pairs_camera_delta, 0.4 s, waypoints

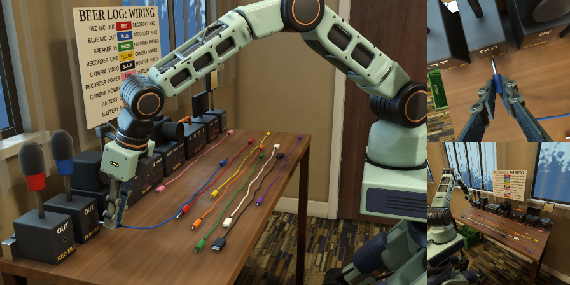R -211 159 902, -28 87 40, 37 -29 88, 14. Base. Camera 480, -3 -95 -30

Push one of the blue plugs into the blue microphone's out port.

position x=-7 y=-1 z=+6 grip=-14
